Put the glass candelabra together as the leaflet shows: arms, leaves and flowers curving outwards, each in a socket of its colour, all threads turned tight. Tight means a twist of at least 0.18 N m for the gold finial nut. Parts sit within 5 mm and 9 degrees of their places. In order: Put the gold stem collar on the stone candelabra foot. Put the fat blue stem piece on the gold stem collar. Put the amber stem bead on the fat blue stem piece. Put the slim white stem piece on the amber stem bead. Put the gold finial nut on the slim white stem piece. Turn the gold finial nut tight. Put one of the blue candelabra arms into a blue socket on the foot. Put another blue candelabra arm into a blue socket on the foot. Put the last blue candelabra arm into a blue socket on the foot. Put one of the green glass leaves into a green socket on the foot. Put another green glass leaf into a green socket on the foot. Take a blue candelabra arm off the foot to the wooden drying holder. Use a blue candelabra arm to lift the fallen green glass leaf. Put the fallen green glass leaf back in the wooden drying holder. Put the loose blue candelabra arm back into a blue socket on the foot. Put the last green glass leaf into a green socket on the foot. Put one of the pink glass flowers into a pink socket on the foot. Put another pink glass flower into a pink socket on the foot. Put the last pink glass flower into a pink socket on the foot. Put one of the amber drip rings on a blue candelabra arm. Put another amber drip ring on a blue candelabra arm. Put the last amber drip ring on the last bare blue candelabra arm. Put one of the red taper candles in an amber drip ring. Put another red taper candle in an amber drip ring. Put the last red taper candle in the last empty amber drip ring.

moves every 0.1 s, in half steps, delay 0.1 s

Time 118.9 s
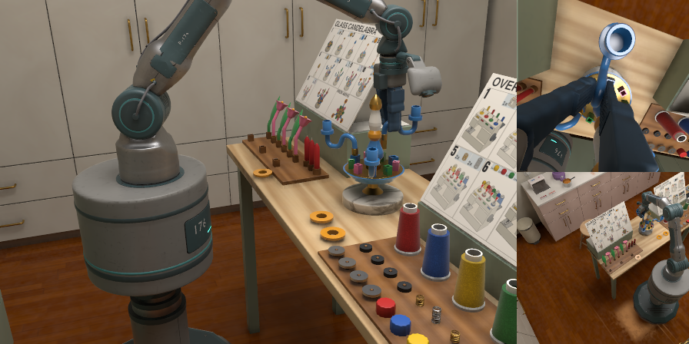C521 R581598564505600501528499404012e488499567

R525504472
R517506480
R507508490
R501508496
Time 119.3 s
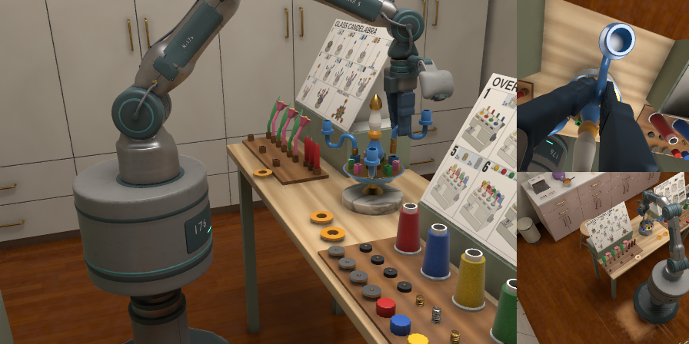C521 R585600560505600500527499404012e492502565

R498510499
R498516499
R498520501
R498522499
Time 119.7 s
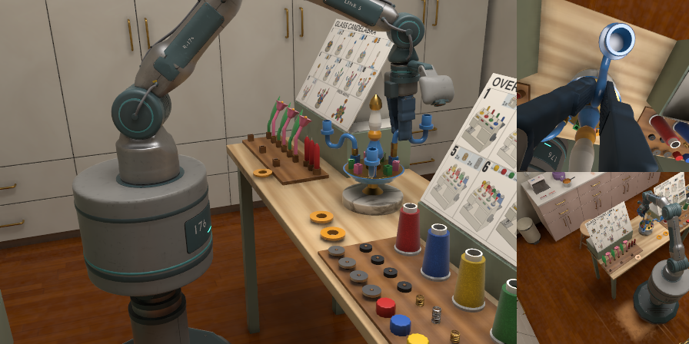C521 R585603560505600500527499404012e493503565

R498520499
R498512499
hold
hold
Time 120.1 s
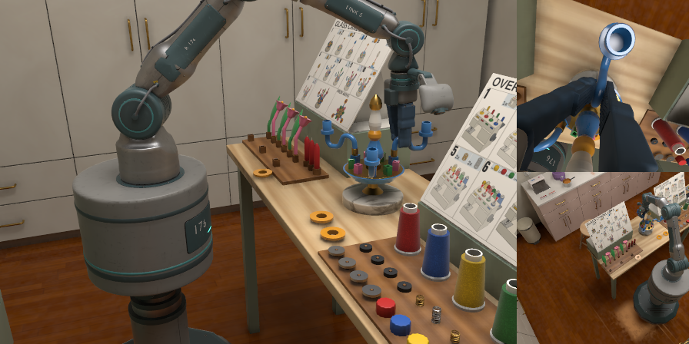C521 R585606560505600500527499404012e494504565

R496496501500500500510
hold
R498496499
hold
hold
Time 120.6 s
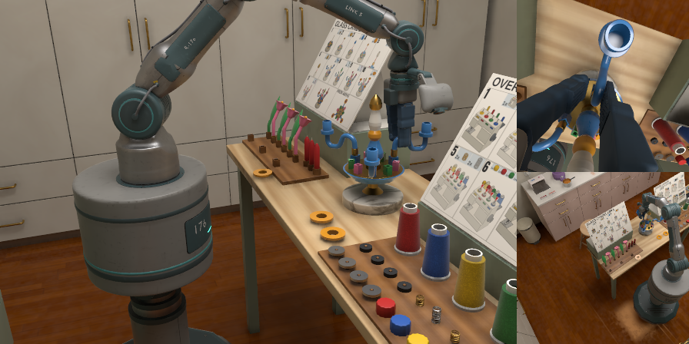C521 R585606560505600500527499404022e494504565

R499486496
R498472494
R499446496
R496428501499496498500
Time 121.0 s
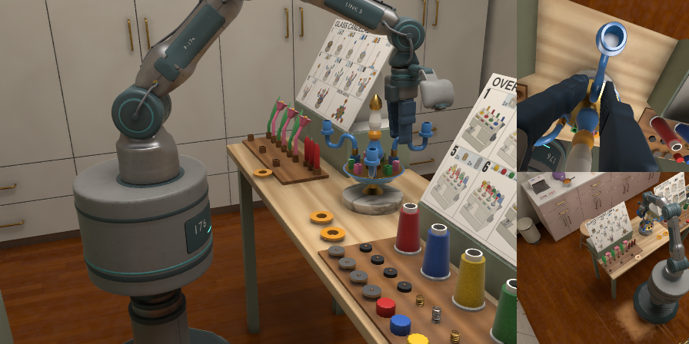C521 R585603559505600500527499404022e493503565

R487428512497482497500
R472442525493464498500
R454460544489440497500
R442468558488420493500
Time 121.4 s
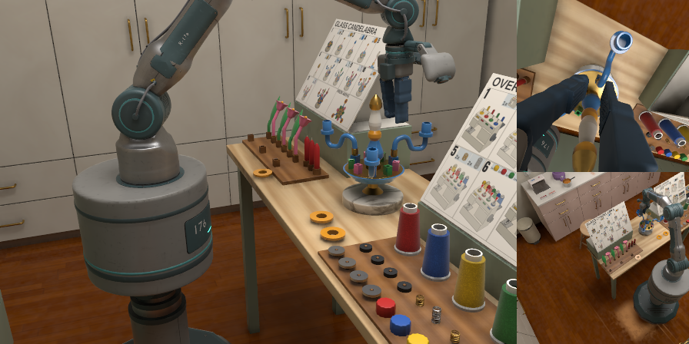C521 R582590563507600498543495410022e487498567

R434474567488410489500
R434476569490410486500
R439482570494410485500
R441486571496408487500
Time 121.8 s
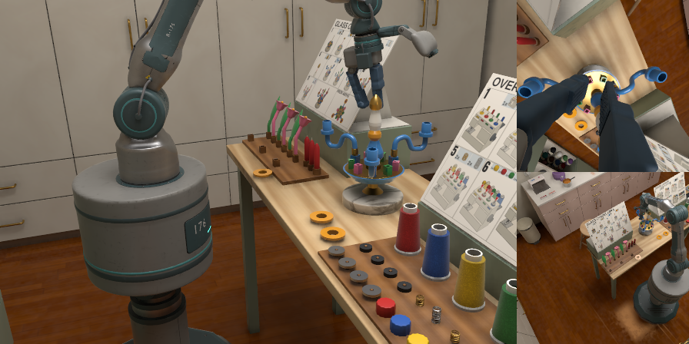C521 R568585579519598497590481460022e468486573

R441490571499408488500
R442490573501408487500
R444492574503408489500
R445494576505408490500
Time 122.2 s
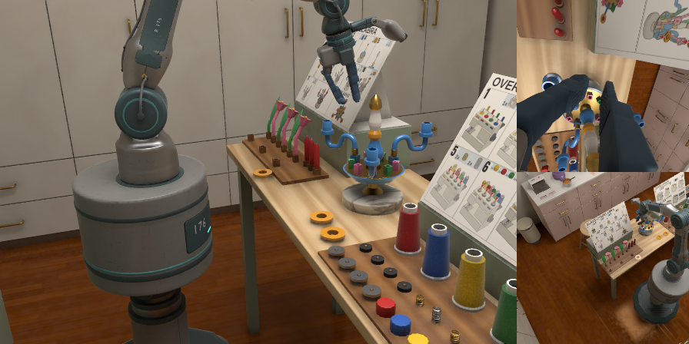C521 R557584593526596510594472522022e455481574

R449498577506408492500
R449502577507408494503
R452504578508408498500
R454506578508408500500
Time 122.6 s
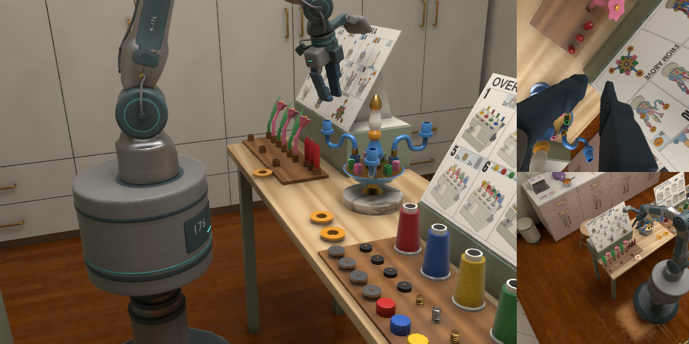C521 R547584609519595527560467573025e452480574

R456506579508408500500
R456508579506406500500
R456510579506406500500
R458510579506408500500
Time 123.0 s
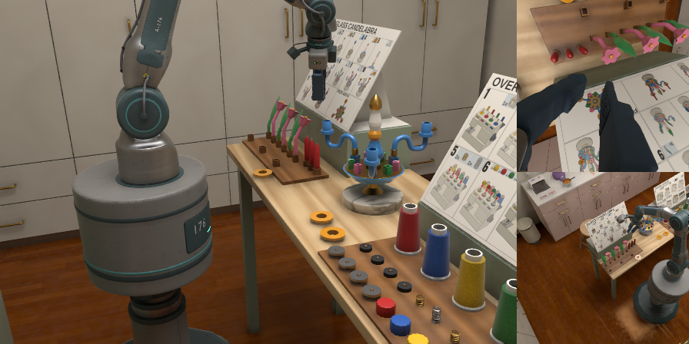C521 R539586623501594535511465593025e456482577

R458510579505408503500
R458510579505408503500
R460512578505408503500
R459510576505408503500
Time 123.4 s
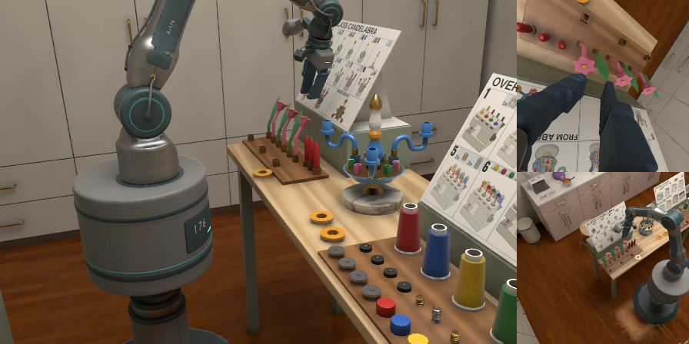C521 R530589642476593529446463575025e467488588

R464512577505408503500
R468512576506408505500
R473516574504408507500
R477516573504410507500
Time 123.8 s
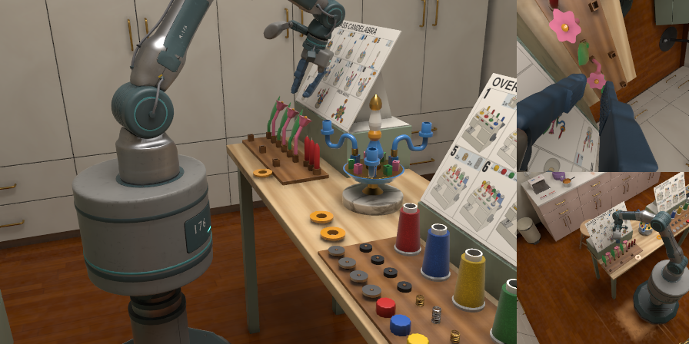C521 R524592655462592513415460533025e474494598

R484518569504418507500
R492516559502430508500
R497514540500448506500
R499510525499466504500
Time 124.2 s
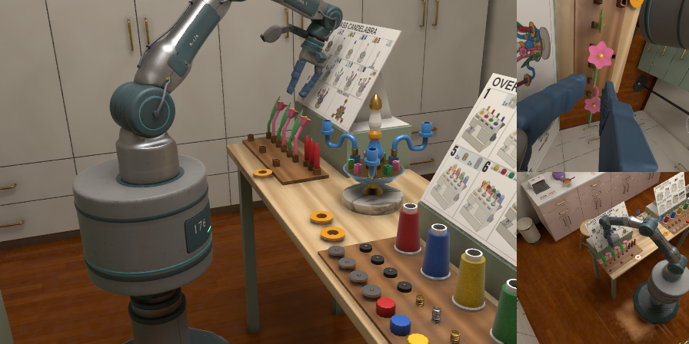C521 R522596669456589491412455483025e480507615

R497502511501482502500
hold
hold
R498498499
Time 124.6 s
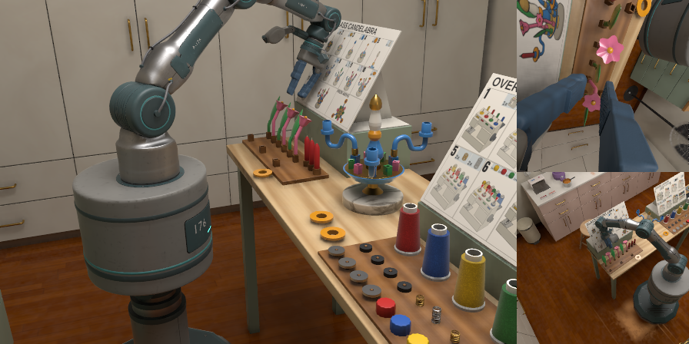C521 R522597671456589486415454473025e482512620

hold
R496506499500502500493
R489516497
R481532493
R476544490501502498500
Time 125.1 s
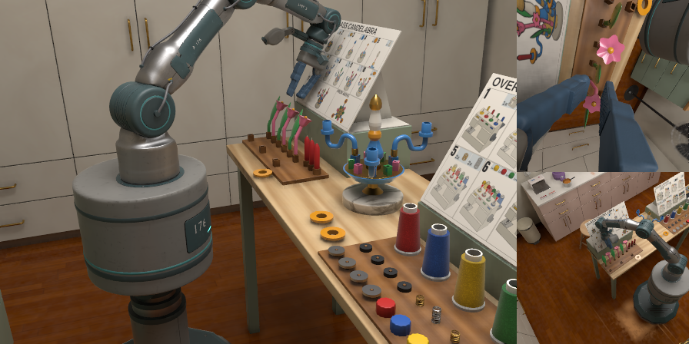C521 R521600671456589486415454474018e482512620

R476546490
R481536493
R486526494
R488520495
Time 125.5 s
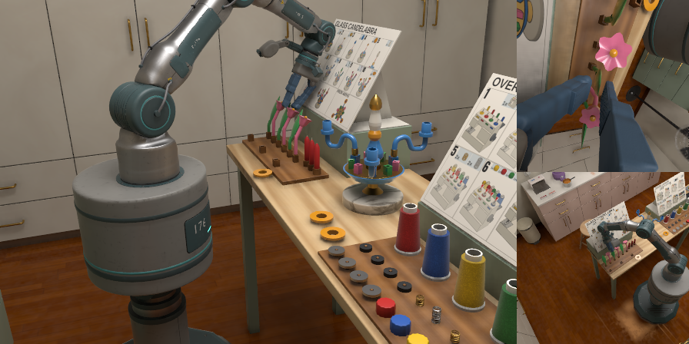C521 R517608670457589487415455475018e481511620

R489512497
R493504498
R498500499500500500482
hold
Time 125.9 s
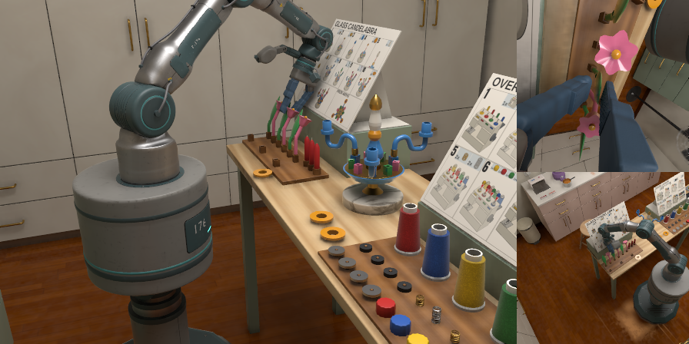C521 R516611669457589487415455475018e481511620

hold
R498496499
R498490499
R498478499
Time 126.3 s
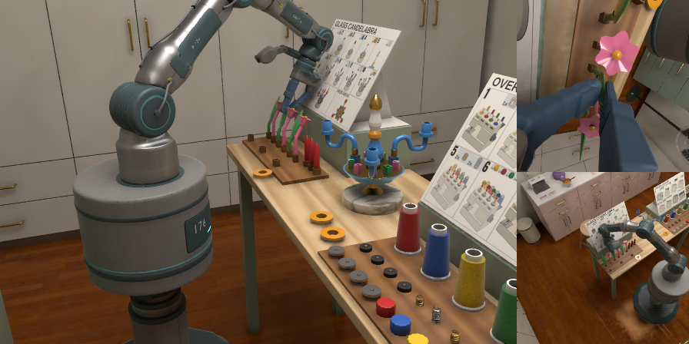C521 R516611669456589487415455475005e481511620

R498464499
R498450499
R498434494
R498416486501498502500
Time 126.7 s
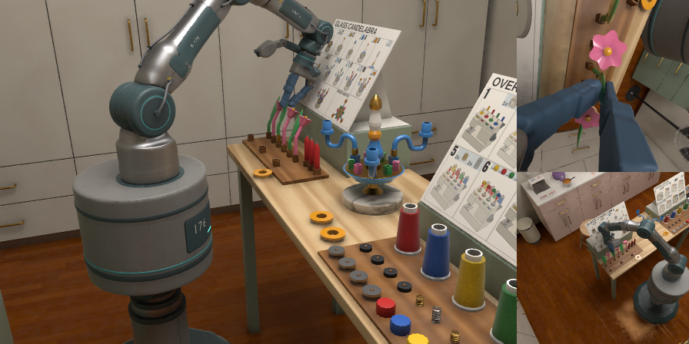C521 R516605669457589487415455475005e479509619

R498412463501494504500
R502424433500490508500
R510444404498484509500
R521464386496480509500
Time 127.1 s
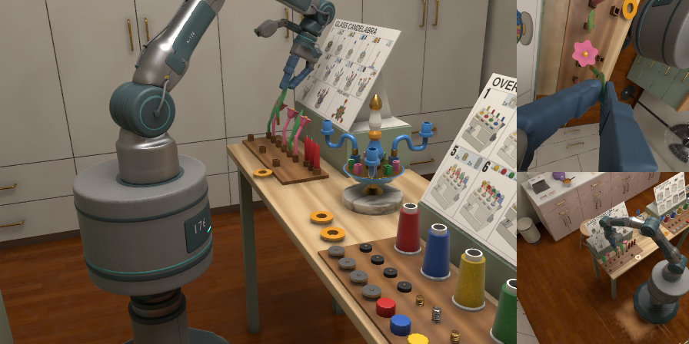C521 R517588660454588486417452470005e476501610

R532474379497478505500
R544480377497478503500
R553478379498476499500
R560480383499476496500
